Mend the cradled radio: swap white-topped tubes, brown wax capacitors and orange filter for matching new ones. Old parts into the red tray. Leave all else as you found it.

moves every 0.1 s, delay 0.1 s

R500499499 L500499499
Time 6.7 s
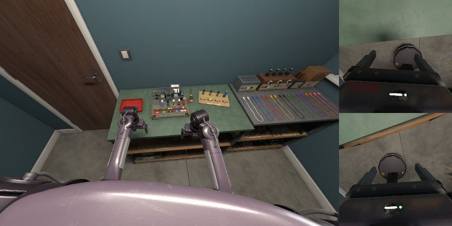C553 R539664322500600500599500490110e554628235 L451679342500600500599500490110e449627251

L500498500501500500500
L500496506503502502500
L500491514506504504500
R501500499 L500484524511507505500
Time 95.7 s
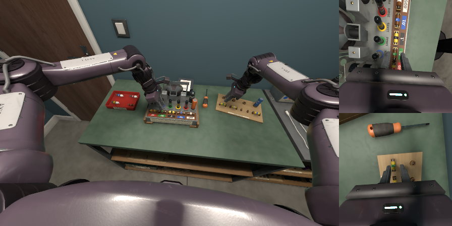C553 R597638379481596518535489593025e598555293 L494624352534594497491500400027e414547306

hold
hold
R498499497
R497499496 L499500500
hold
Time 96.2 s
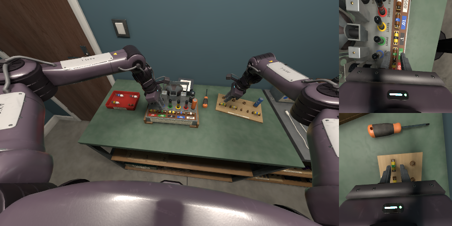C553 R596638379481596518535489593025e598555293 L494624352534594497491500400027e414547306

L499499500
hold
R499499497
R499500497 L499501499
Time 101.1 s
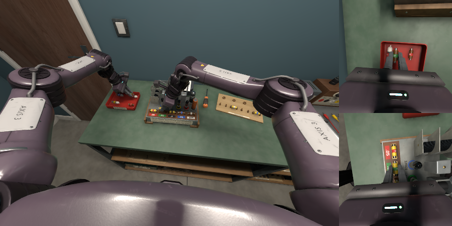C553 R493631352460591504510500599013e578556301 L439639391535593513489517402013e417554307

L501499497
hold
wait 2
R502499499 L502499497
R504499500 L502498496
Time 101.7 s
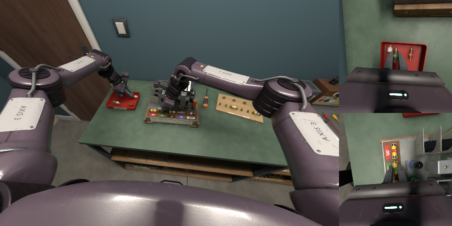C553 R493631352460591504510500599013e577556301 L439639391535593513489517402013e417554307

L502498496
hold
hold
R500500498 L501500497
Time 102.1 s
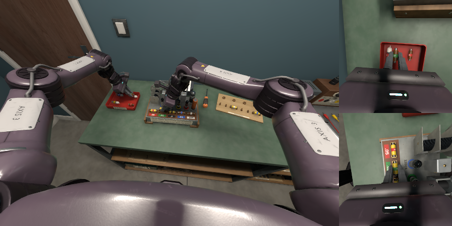C553 R494631352460591504510500599013e578556301 L439639391535593513489517402013e416554307

R500503498501499501500 L501505497
R500507497 L501511497
R501507498 L501518498
R502506498 L501523498500499499500
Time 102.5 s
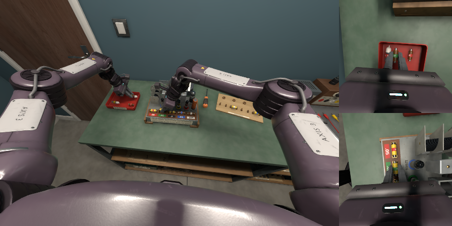C553 R494633352459591504509500600013e578557301 L439643391535593512489517402013e417555307

R503505498 L501520498
R506506498500500498500 L501514498500500500510
R508507498499500495500 L501506497500500501509
R510507498499500491500
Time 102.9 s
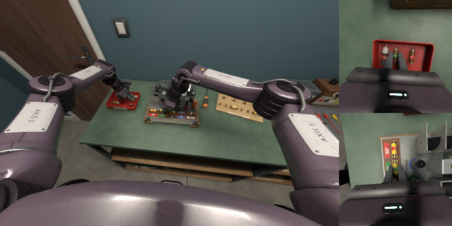C553 R494635352460592504509499600013e579558301 L439651391536593512490517402013e421561309

R509507498499500489500
R509509498499501489500
R507514498499500492500
R506518498499500494500 L503497498
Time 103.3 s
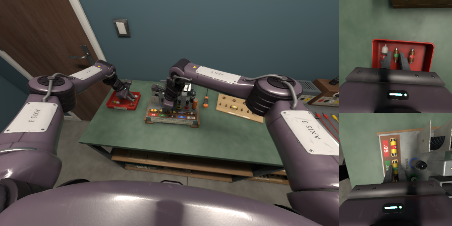C553 R495636353471596504509499600013e573555303 L440651391536593512490517402022e421561309

R505517498 L502491499
R504516498 L501483500
R502511498 L500471500e494480498
R501505498 L500462499e493477497
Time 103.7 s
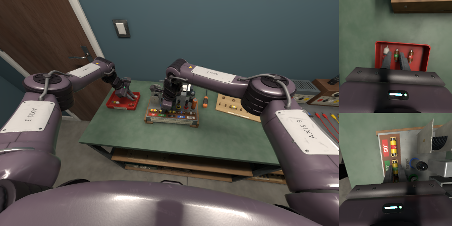C553 R494636353473596504509498600013e568555304 L440645391535593513490517402022e420559310

R501501498 L500466499e496483499
R500498498499500498500 L501476498e500489500
L501487497
L501494497
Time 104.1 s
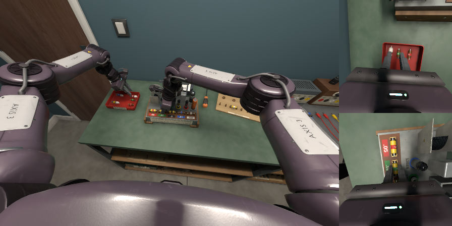C553 R494636352475597502509500600013e567555302 L439633391535593512490517402022e415550306

hold
hold
R500498499500500500512
hold
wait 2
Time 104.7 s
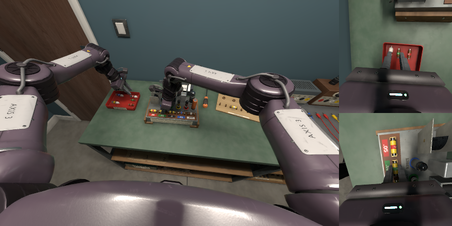C553 R494636352475597502509500600013e567555303 L439632390535593512490517402022e415550306

hold
hold
R501498498 L502499497500500500505
R502491498 L505499494
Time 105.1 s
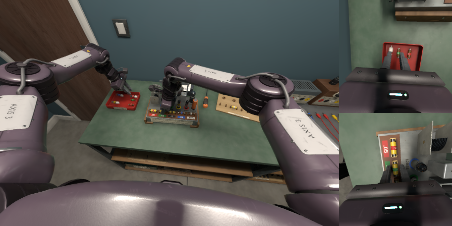C553 R494636352475597502509500600025e567554303 L439633390536593512490517402022e415550306

R502483498 L509498490
R505476497 L515496484
R512475495501501499500 L520495478499500500500
R526484492e524483496 L525495473
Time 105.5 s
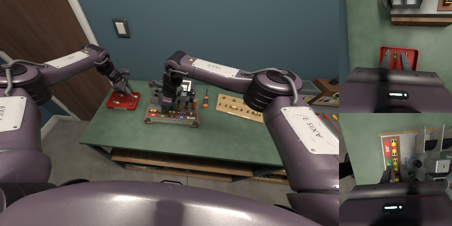C553 R496628352475597503510500600025e569551302 L444632386536593512490517402027e411549304

R538497488501502499500e535486493 L529495471498500500500
R547503485501503499500e540497490 L530495471
R550505484501503499500e544501486 L530495471498500500500
R551506484501503498500 L528495470
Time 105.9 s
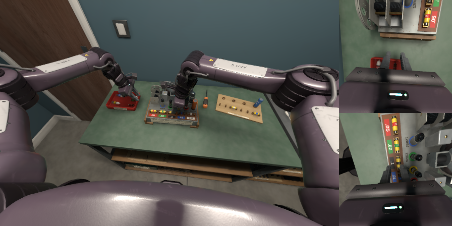C553 R513628347477597506513497599025e584547299 L456631374535593510490515402027e404549299

R551505485501503498500 L528494470499500500500
R551504486501503498500 L528495470498500500500
R551505487501503498500 L529495471
R552505490501503499500e532500475 L530495472498500500500
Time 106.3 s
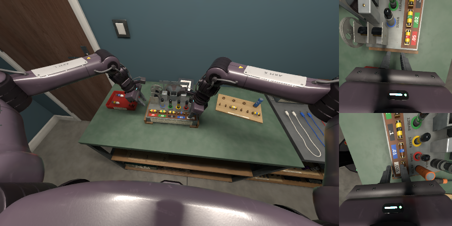C553 R535629341480598509518495598025e603548290 L469628361535593508490512401027e400549297

R552505493501503499500 L531494474498500500500
R553505496501503498500 L533494477498500500500
R552505498501503498500 L535494481498500500500
R552504501501503498500 L537493485497500500500e520495515
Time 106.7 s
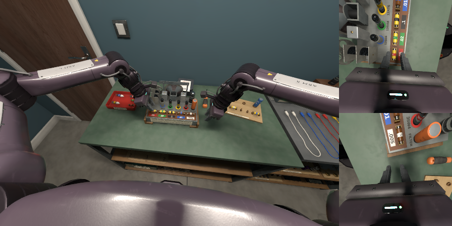C553 R558632339483598511522493597025e617548278 L483626351535594506491509401027e402550298

R553504504502503498500e516500479 L537492489
R552503507502503499500e512498483 L538491494498500500500
R551503509501502499500e508499488 L539492498497500500500e534500519
R550505511501502498500e503501494 L538493500497500500500e534501517
